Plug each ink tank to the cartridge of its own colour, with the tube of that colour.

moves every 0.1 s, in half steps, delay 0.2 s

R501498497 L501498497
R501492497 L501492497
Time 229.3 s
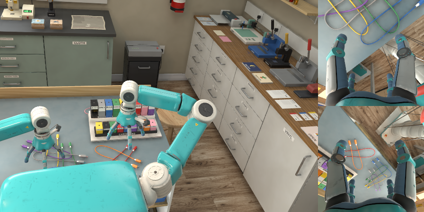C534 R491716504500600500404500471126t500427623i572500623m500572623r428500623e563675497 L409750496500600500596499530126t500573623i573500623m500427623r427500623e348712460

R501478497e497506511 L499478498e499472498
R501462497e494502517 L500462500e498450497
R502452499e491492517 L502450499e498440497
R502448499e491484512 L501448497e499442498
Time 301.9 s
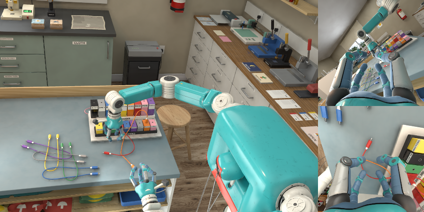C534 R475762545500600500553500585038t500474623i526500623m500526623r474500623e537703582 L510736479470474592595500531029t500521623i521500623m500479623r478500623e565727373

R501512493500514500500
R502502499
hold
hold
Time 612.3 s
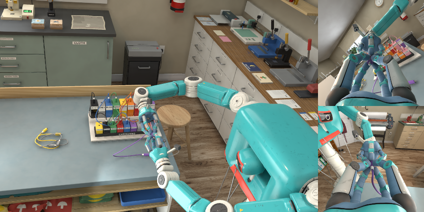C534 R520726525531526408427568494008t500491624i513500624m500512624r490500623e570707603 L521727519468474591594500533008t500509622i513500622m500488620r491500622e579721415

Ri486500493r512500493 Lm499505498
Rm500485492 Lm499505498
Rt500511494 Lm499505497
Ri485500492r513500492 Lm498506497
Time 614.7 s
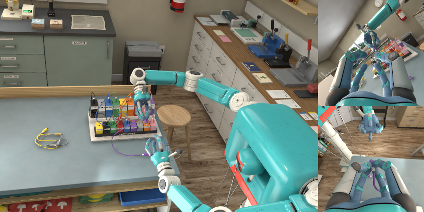C534 R509728556524565428420555524005t500494622i510500622m500512623r493500622e569696604 L525730510469474591595500532029t500521623i522500623m500478623r479500623e581724401

R468536594565504521500t500532470m500455447r540501453 L528518424
R467546592560504521500 L520514447
R472552585553504516500 L513508470
R476554571542502513500 L506500487
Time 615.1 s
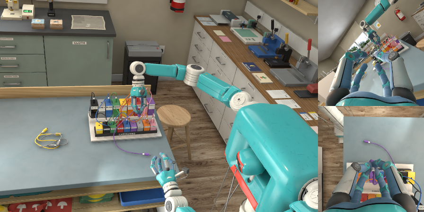C534 R502736577510594468415525547005t500494622i510500622m500512623r493500622e569691604 L531735491469474591595500532030t500522624i522500623m500479623r478500623e586726384

R482550554531500510500i458501451m501455446r540501453 Lm500499500
R488536536522500506500i458501451r540501453
R494520522514500504500i458501451r540501453
Ri458501451r540501453
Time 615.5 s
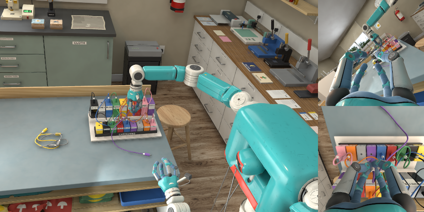C534 R497748592501600496414503552005t500494622i510500622m500512623r493500622e568693604 L532736489469474592595500532030t500522624i522500623m500478623r478500623e586726383

Rt501531470i458501451r540502453
R502498499t500532467m500455448r540500451
hold
R505500493501500502500
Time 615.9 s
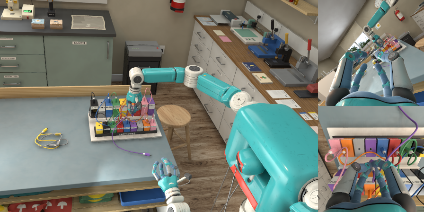C534 R496750594500600500414500552005t500494622i510500622m500512623r493500622e568693604 L532736489469474592595500532031t500522624i522500623m500478623r478500623e586726383

R511502482502500508500e514490513
R515508473502500512500
R517516470502500512500 L503498501
R516522475503500510500
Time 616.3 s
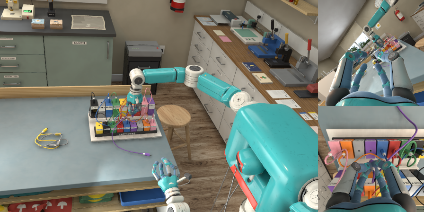C534 R497751591495600502415495552005t500494622i510500622m500512623r493500622e571692606 L532736489469474592595500532031t500522624i522500623m500478623r478500623e586726383

R506524487
R501520502
R498510513498500501500
R497500520
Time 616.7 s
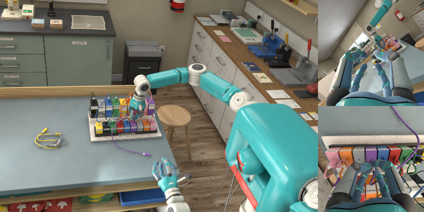C534 R499756587491600503415490551005t500494622i510500622m500512623r493500622e573693607 L532736489469474592595500532031t500522624i522500623m500478623r478500623e586726383

R497496520
R500496509
R504496491
R505498484
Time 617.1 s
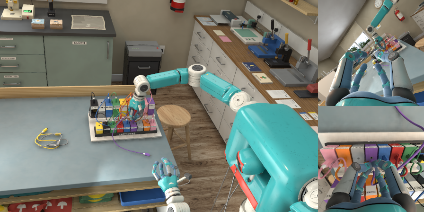C534 R498757591490599502415490552005t500494622i510500622m500512623r493500622e573693608 L532736489469474592595500532031t500522624i522500623m500478623r478500623e586726383

R503500489
R501502497
R501504502
R502508503
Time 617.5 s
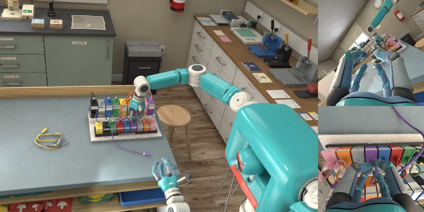C534 R498757589490599503415490552005t500494622i510500622m500512623r493500622e573693607 L532736489469474592595500532031t500522624i522500623m500478623r478500623e586726383

R502516503501500497500
R502518503
hold
hold
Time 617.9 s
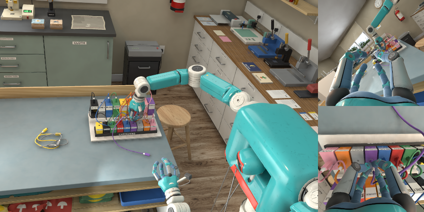C534 R498758589490599503415490552005t500495622i510500622m500512623r493500622e572694607 L532736489469474591595500532031t500522624i522500623m500478623r478500623e586726383

R504522502500500496500
R506530503501500493500
R507536505
R507540505501500493500
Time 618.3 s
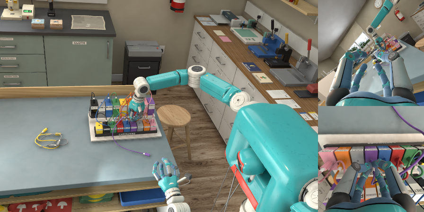C534 R498759589491600503415491552004t500495621i510500622m500513623r493500621e572695607 L532736489469474591595500532031t500522624i522500623m500478623r478500623e586726383

R507534508
hold
hold
R506526506500500496500
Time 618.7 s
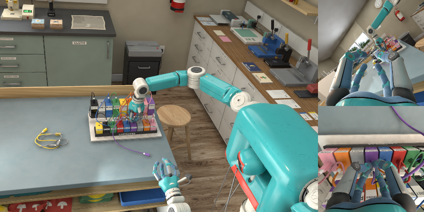C534 R498760589492600503415492552004t500495621i510500622m500513623r493500621e572696606 L533736488469474591595500532031t500522624i522500623m500478623r478500623e586726383

R505516504501500497500
R503504501499500498500
R502494499500500500500
R502494499
R502494499
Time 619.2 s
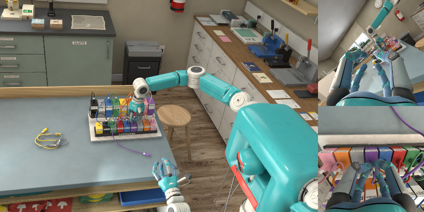C534 R498760589492600503415492552005t500495621i510500622m500513623r493500621e572695607 L532736489469474592595500532031t500522624i522500623m500478623r478500623e586726383

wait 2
R502496499t500529473i460500457m500457454r538500458
Rt500517487i472500478m500469476r525500479
R502498499t500494499i498500497m500496496r498500498
Rt500486502i509500501m500506500r488500502
Rt500486502i510500501m500507500r487500502
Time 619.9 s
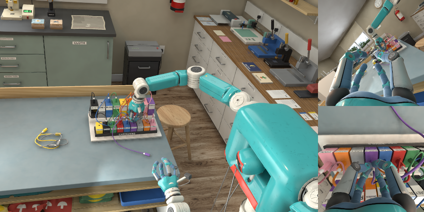C534 R498760589492600503415491552006t500494622i510500622m500513624r492500622e572695607 L532736489469474592595500532031t500522624i522500623m500478623r478500623e586726383

Ri510500501m500507500r487500502
Rt500497501i504500501m500506500r495500501
R503494501t500497500i504500500m500508500r496500500
R501478502t500495500i505500500m500510500r495500500
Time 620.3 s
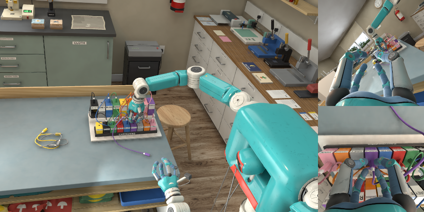C534 R498760589492600503415491552026t500480623i520500623m500519623r479500623e572695607 L532736489469474592595500532031t500522624i522500623m500478623r478500623e586726383

R501456502m500510500
R502428499503500498500r497500500
R502408499510500497500
R500404500513500495500m500501500
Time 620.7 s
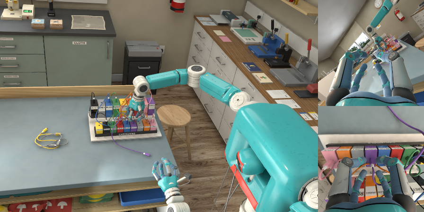C534 R498754589492600503415491552040t500475623i525500623m500529623r475500623e572691607 L532736489469474592595500532031t500522624i522500623m500478623r478500623e586726383

R502416499513500495500m500496500
R502438499510502494500m500495500
R500458500507502496500
R500478500503500498500
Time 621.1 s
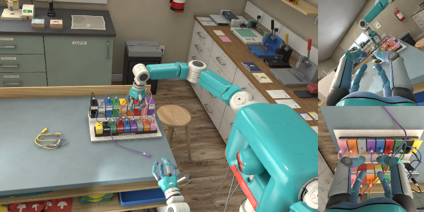C534 R498735589495599512414490551041t500475623i526500623m500529623r474500623e569686605 L532736489469474592595500532031t500522624i522500623m500478623r478500623e586726383

R502492499
hold
hold
R508506486495488498500e504492502
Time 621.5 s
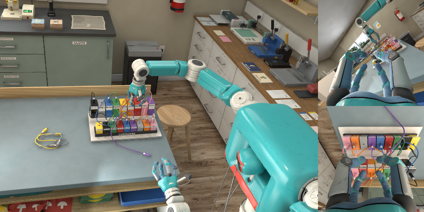C534 R498731589497599514415490551038t500475623i526500623m500526623r474500623e569685604 L532736489469474592595500532031t500522624i522500623m500478623r478500623e586726383

R516516468491472496500e508500507
R526526448487454494500e508510507
R532538431483440491500e507514505
R538544421486432492500e502516503
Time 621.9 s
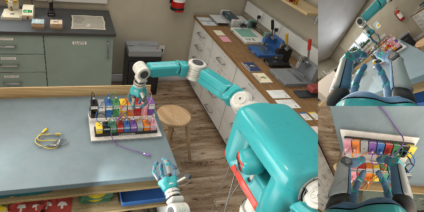C534 R501735582497600508406495534038t500475623i526500623m500526623r474500623e570685605 L532736489469474592595500532031t500522624i522500623m500478623r478500623e586726383

R538544416491430496500e500520500
R541546415496428498500e492526493
R539544416499430498500
R534540423500436500500
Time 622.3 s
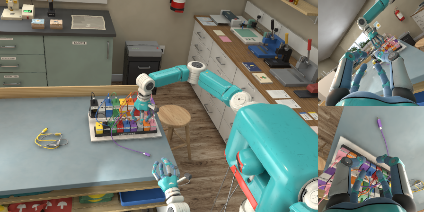C534 R509745564500600500402500481038t500475623i526500623m500526623r474500623e569690605 L532736489469474592595500532031t500522624i522500623m500478623r478500623e586726383

R532536431500444500500
R524526449500458500500
R516516468500472500500
R507506484498486501500
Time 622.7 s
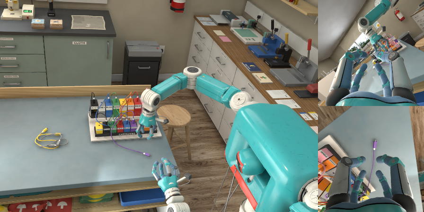C534 R516753549500600501418500443038t500475623i526500623m500526623r474500623e566695602 L532736489469474592595500532031t500522624i522500623m500478623r478500623e586726383

R504500495
hold
hold
R498516501501508502500
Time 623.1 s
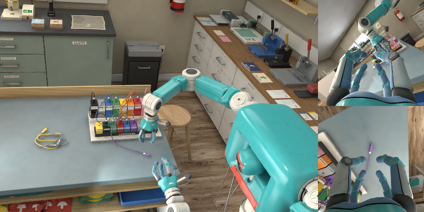C534 R517754547499600500422499438038t500475623i526500623m500526623r474500623e565696601 L532736489469474592595500532031t500522624i522500623m500478623r478500623e586726383

R495538503505514504500
R493556504506520506500
R494568506507524508500
R494570506505524509500
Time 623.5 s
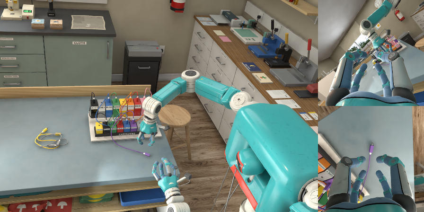C534 R515764547496600503415499447038t500475623i526500623m500526623r474500623e565700600 L532736489469474592595500532031t500522624i522500623m500478623r478500623e586726383

R496568505504518507500
R497552502503510505500
R500536500
R503516501
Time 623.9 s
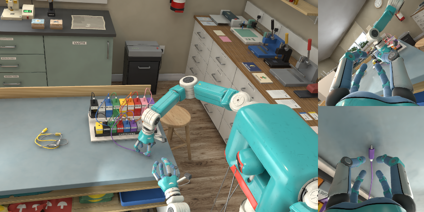C534 R514777548493600507410496457038t500475623i526500623m500526623r474500623e565708598 L532736489469474592595500532031t500522624i522500623m500478623r478500623e586726383

R503504501
hold
Ri502500501
hold
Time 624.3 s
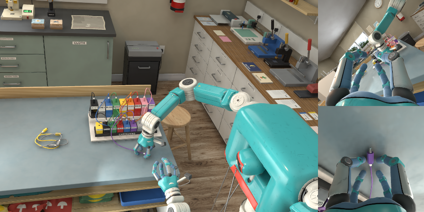C534 R514779548492599507410496457038t500475623i525500622m500526623r474500623e565709598 L532736489469474592595500532031t500522624i522500623m500478623r478500623e586726383

R502498503492500502500t500499500
R502498503485502506500t500505500i498500501m500497500r504500500
Rt500512500i489500501m500489501r512500500
R501498502497500502500t500512500i488500500m500489500r512500500
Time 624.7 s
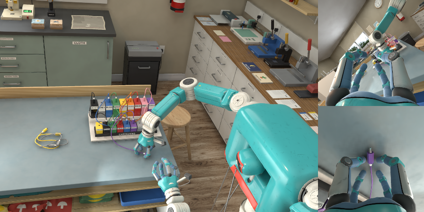C534 R514779548490600501410492458037t500475623i525500623m500526623r475500623e567708600 L532736489469474592595500532031t500522624i522500623m500478623r478500623e586726383

Rt500506500i491500500m500489500r506500500
R500498500t500500499i498500499r506500499
Rt500504498i494500497m500496498r505500498
Rt500509496i488500494m500492495r510500495
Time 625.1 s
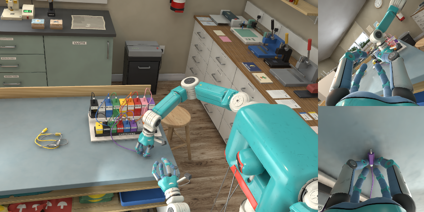C534 R514779548490599500410491458017t500484624i517500624m500514624r485500623e568708600 L532736489469474592595500532031t500522624i522500623m500478623r478500623e586726383

Rt500513494i482500491m500487492r514500492
Rt500509496i486500494m500493496r508500496
Rt500505498i491500496m500500499r501500500
Ri491500496
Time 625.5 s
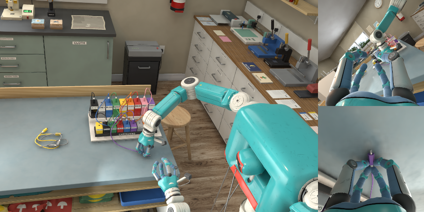C534 R514779548490599500410491458008t500487623i515500623m500508619r494500619e568708600 L532736489469474592595500532031t500522624i522500623m500478623r478500623e586726383

Rt500506498
hold
R500496500
R500480500
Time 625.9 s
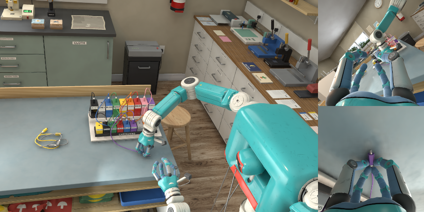C534 R514779548490599500410491458010t500486623i516500623m500509619r493500620e568708600 L532736489469474592595500532031t500522624i522500623m500478623r478500623e586726383

R502456499
R502426496499508498500t500505497i491500496m500497500r502500499
R504404491498518497500t500506497i489500495m500496499r503500498 L502496503
R506392483496534493500t500507496i488500494m500495498r504500497 L494492522
